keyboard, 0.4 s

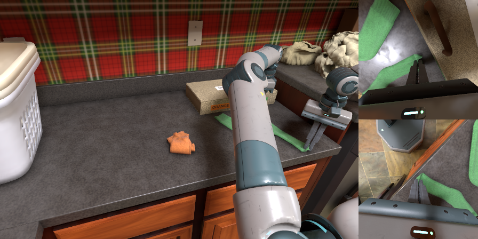R 485 510 606, -3 100 3, -80 -4 60, 4. L 369 510 849, 0 100 -3, 7 3 100, 4. Base. Camera 524, 1 55 83, 100 -2 0

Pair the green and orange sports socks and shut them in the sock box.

R> a13 r39 w6 q1 l1 x4 L> a2 r38 s15 i2 e2 x2
